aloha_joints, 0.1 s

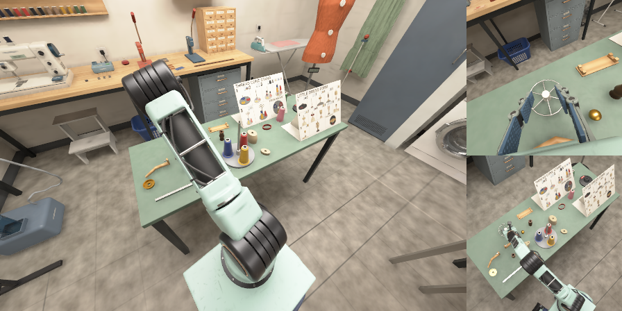R joints -7 49 -20 95 -14 -4 -146, 738 -142 114, 65 -25 -72, -35 -94 0, 54. Torso joints 350. Base. Camera -17 87 705, 53 -41 -74, -61 -79 0
[-0.115, 0.847, -0.347, 1.654, -0.239, -0.076, -2.555, 0.39, 0.350, 0.000, 0.000, 0.000]

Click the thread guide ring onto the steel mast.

[-0.108, 0.862, -0.343, 1.649, -0.241, -0.091, -2.552, 0.39, 0.350, 0.000, 0.000, 0.000]
